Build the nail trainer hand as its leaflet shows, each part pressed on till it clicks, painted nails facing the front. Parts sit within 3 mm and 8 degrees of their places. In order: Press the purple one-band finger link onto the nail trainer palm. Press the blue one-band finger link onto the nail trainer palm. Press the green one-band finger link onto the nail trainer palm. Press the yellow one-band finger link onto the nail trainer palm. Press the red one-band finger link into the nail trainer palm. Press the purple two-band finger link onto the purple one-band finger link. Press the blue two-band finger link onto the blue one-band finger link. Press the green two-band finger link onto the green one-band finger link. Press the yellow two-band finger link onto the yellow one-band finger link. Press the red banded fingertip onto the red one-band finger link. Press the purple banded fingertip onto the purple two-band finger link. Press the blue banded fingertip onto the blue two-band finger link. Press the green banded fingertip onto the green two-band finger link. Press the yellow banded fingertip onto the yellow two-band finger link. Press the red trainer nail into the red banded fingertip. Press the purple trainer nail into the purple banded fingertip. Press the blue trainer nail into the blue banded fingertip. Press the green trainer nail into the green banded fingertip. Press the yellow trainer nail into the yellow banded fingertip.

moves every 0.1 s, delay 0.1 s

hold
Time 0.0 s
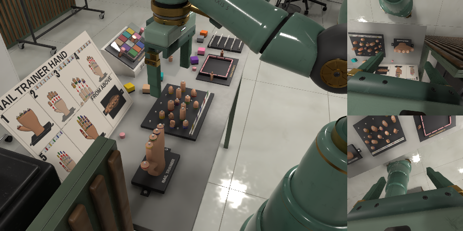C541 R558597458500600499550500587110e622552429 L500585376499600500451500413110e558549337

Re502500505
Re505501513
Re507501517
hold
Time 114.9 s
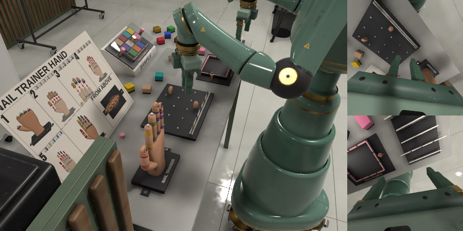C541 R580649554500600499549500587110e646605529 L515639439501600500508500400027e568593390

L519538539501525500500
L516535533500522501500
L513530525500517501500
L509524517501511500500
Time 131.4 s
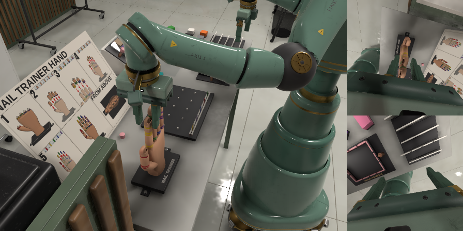C541 R580649554500600499549500587110e646605529 L486616376500600500406500533028e558574372

L500498500
L500490500
L500480500500500500488
L500474500
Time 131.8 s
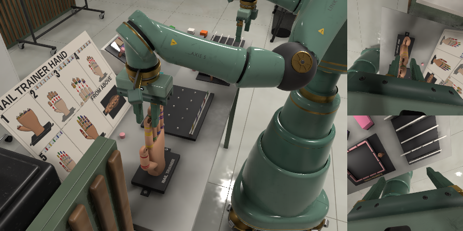C541 R580649553500600499549500587110e646605529 L486614376500600500406500533016e557572370

L501473500e496486492
L502476503
L504482508
L509490516
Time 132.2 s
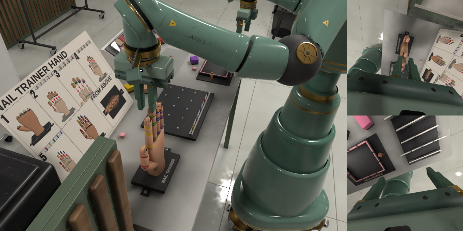C541 R580649554500600499549500587110e646605529 L487603377500600500406500533016e556567366

L513495524
L518501533e506501496
L522506540e506505499
L524513544e506509502
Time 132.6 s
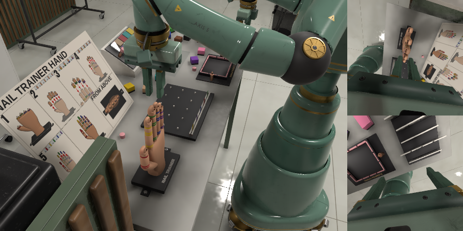C541 R580649554500600499549500587110e646605529 L494602391500600500406500533016e559567364

L524519545e505513506
L524525545e505519511
L523529544e506524516
L523533545e507528521
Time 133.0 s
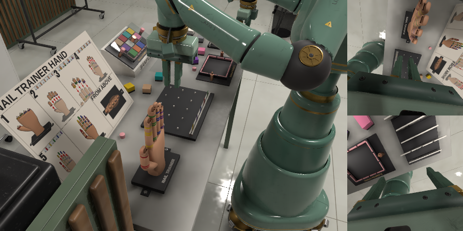C541 R580649554500600499549500587110e646605529 L503611408500600500406500533016e561574369

L524536545e509530525
L524538544e512532528
L524540545e515532532
L524540545e516530534
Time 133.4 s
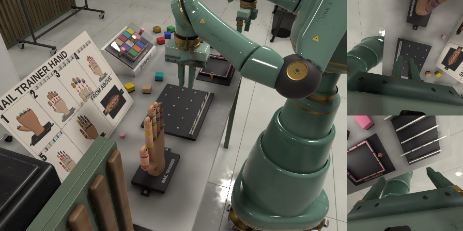C541 R580649553500600499549500587110e646605529 L514629429500600500406500533016e566587381

L524539544e517527534
L524537544e516523533
L523535543e514518531
L520531536e512513526
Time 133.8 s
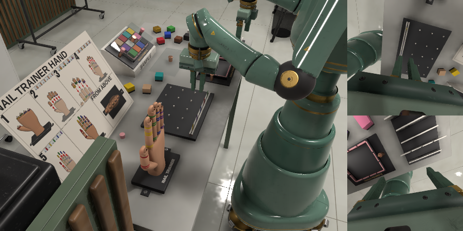C541 R580649554500600499549500587110e646605529 L523644446500600500406500533016e573598395

L515527528
L510522519
L506516511
L503508504
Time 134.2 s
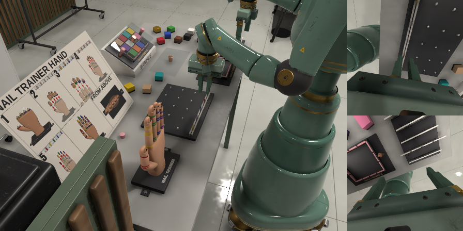C541 R580649554500600499549500587110e646605529 L529655457500600500406500533016e576600402

hold
L501500500
hold
L500501500
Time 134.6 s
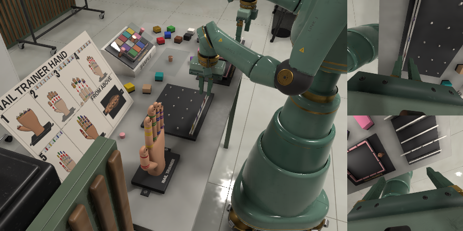C541 R580649554500600499549500587110e646605529 L529656458500600500406500533016e576600402

L500505499
L501510499
L501512499
L501512500
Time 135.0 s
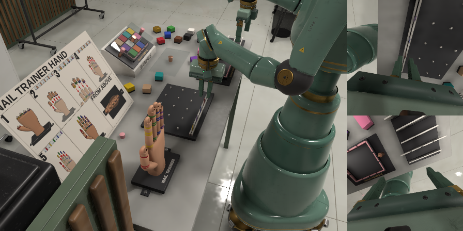C541 R580649554500600499549500587110e646605529 L530661458500600500406500533016e576601402

L500510500
L500508500
L500505500
L500502500500500500484
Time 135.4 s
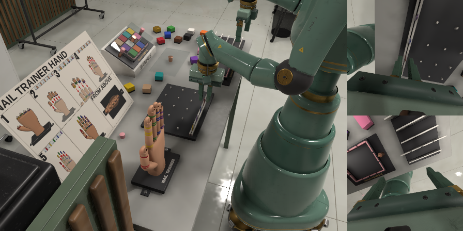C541 R580649554500600499549500587110e646605529 L529664458500600500406500533016e576601402

hold
hold
hold
L501498500
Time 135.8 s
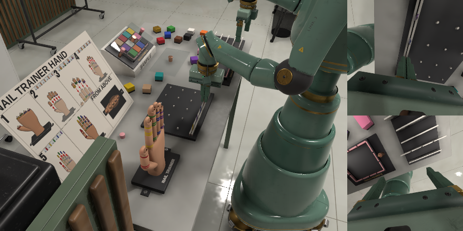C541 R580649554500600499549500587110e646605529 L529664458500600500406500533001e576601403

L501489500
L500480499
L498473496
L496469492
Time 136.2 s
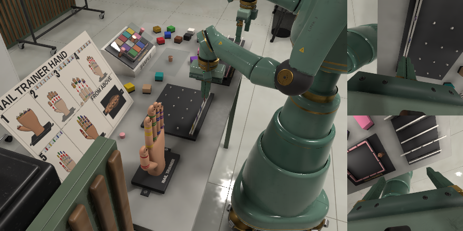C541 R580649554500600499549500587110e646605529 L529656457500600500406500533001e576600401

L492465485e496496491
L487462476
L483460467
L480459460
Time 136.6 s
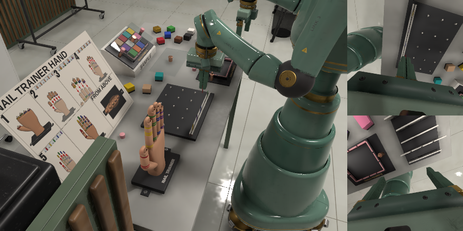C541 R580649554500600499549500587110e646605529 L523638445500600500406500533001e573597394

L478457457
L478457457e480473466
L478458457e482470467
L478459456e483466467
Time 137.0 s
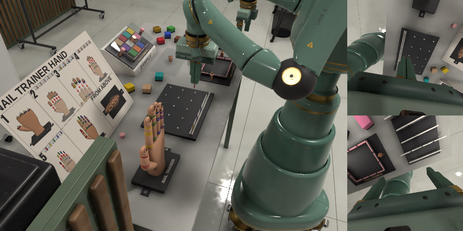C541 R580649554500600499549500587110e646605529 L514620427500600500406500533001e565586379

L478461456e486465469
L478463456e488462470
L479466457e491461472
L479469458e495467478
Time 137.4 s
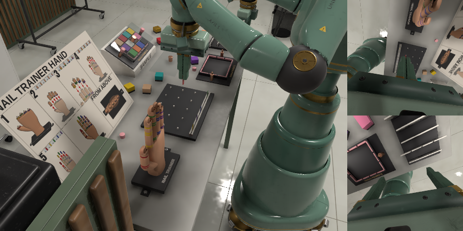C541 R580649553500600499549500587110e646605529 L506607410500600500406500533001e560570366

L478473457e497476486
L478478457e498484491
L479485458
L480490457e497487494
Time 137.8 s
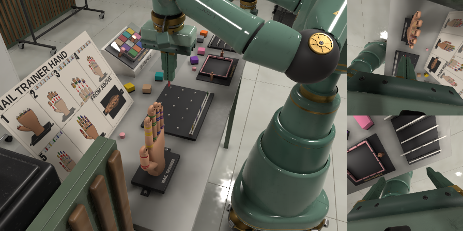C541 R580649554500600499549500587110e646605529 L497597392500600501406500533001e559562361

L479495457
L479501458
L482509464
L487516472
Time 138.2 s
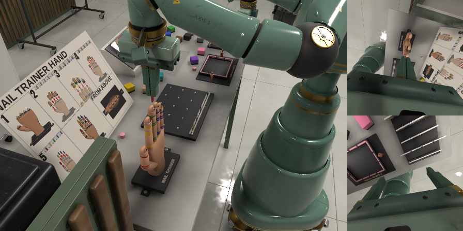C541 R580649553500600499549500587110e646605529 L488597374501600501406500533001e557560362

L491523482
L495529489
L498533495e502523516
L500534499
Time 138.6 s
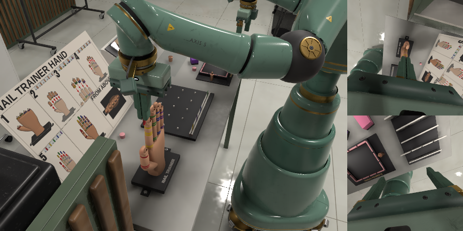C541 R580649553500600499549500587110e646605529 L485608369501600501406500533001e556568368

L500531501
L501525501
L501514500
hold
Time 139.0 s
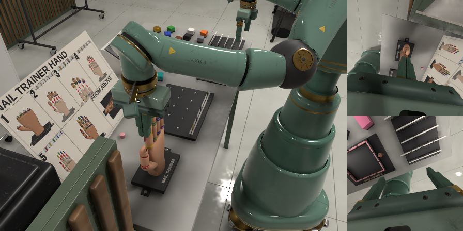C541 R580649554500600499549500587110e646605529 L485619369501600500406500533001e557573371

hold
hold
hold
L499506499
L498511498
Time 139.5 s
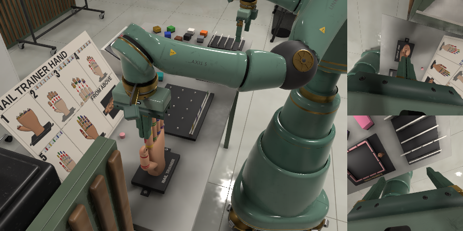C541 R580649554500600499549500587110e646605529 L485621368501600500406501533001e557573371

L498513499500500501500
L499513500
L501512500
L500509500
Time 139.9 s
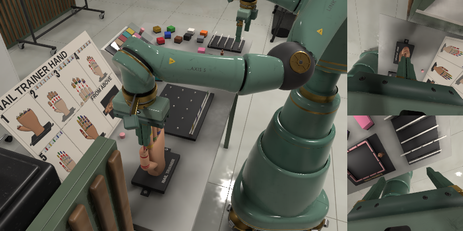C541 R580649554500600499549500587110e646605529 L485626368500600500406500533001e557575373

L500507500
L500506500
L500508500
L500508500
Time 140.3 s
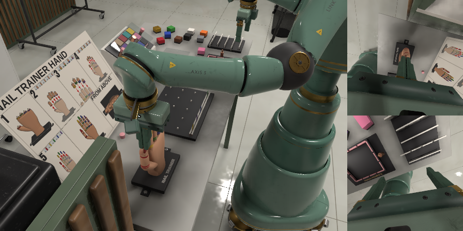C541 R580649554500600499549500587110e646605529 L485628368500600500406500533001e557575373

L500506500
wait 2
L500502501
L500501501500500500515
L500500500
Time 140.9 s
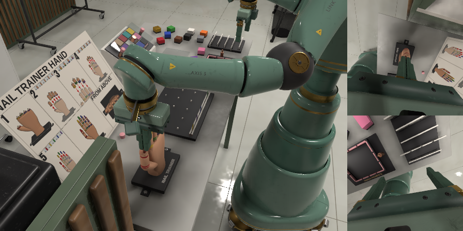C541 R580649554500600499549500587110e646605529 L485628368500600500406500533001e557576374

hold
L501499500500500500500
L501498501
L500492500
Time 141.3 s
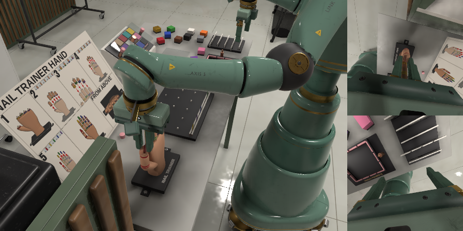C541 R580649554500600499549500587110e646605529 L485628368500600500406500533016e557576373

L500484500
L500477500e498496497
L500473500
L500470500
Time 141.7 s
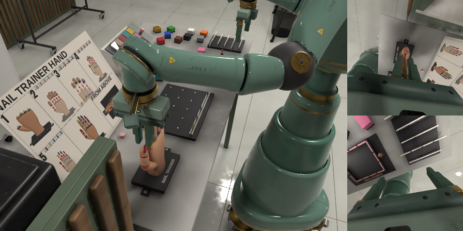C541 R580649553500600499549500587110e646605529 L485621368500600500406500533016e557574372

L501468501
L502469503
L504472506
L508477513
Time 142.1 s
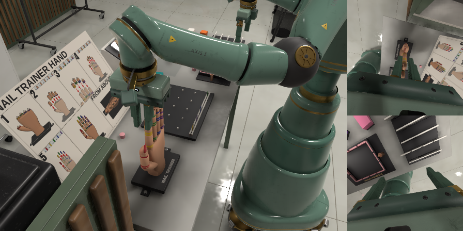C541 R580649553500600499549500587110e646605529 L485608369499600500406499533016e557568367

L512481520
L515487528e507494491
L519493533e507497493
L521500536e508499494
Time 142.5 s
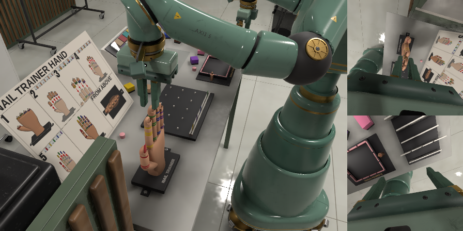C541 R580649553500600499549500587110e646605529 L490601379499600499406499533016e560565363

L521506537e507502496
L521512537e505507501
L521518537e505512505
L521525537e506518509
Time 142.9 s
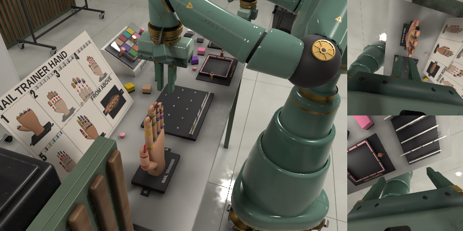C541 R580649554500600499549500587110e646605529 L499604394499600499406500533016e562568363

L520530536501500499500e507523513
L520536536e510529519
L520541536e514533524
L521546537e517536528
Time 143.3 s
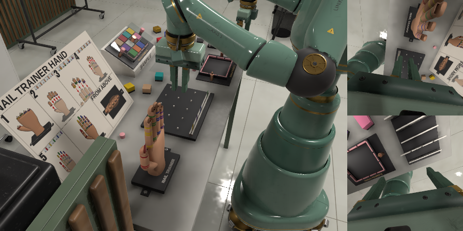C541 R580649553500600499549500587110e646605529 L509621412500600500406500533016e567580371

L521548537e519535530
L521549536e520532531
L520547535e520526530
L517543530
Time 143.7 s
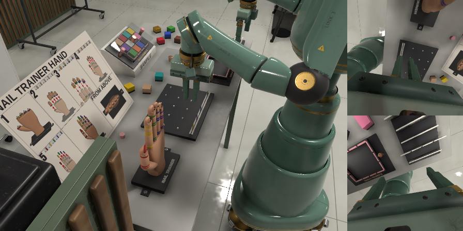C541 R580649554500600499549500587110e646605529 L516639425501600500406501533016e575593384

L513539524
L509532515
L506525509
L503514503
